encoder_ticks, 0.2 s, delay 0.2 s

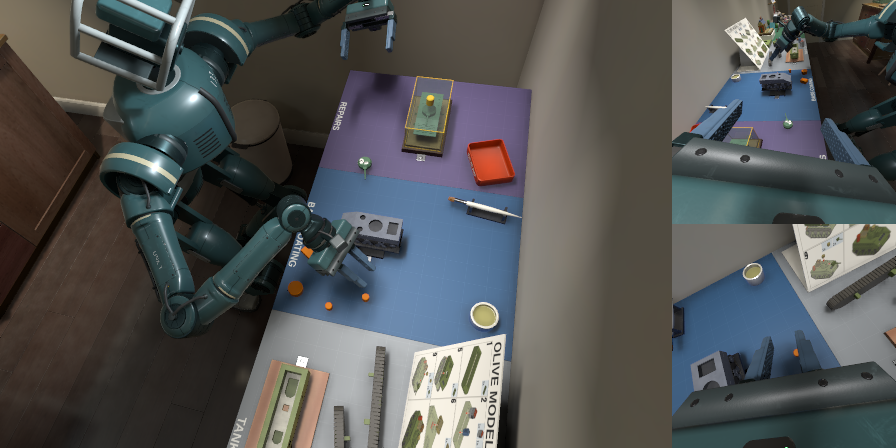R joints 67 52 -53 112 -137 91 60, 563 -285 925, 69 -17 -71, -25 -97 -2, 31. L joints 49 55 -12 95 -54 88 -64, 450 246 1048, 11 -93 -34, -95 0 -32, 110. Torso joints 255. Base. Camera 690 -667 1849, -20 46 -87, 96 25 -9
2809,2643,1447,3325,486,3085,2735,31,2606,2678,1913,3132,1437,3049,1316,110,255,0,0,2048

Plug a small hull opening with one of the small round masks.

2735,2646,1413,3321,395,3049,2809,31,2606,2678,1913,3132,1437,3049,1316,110,255,0,0,2048
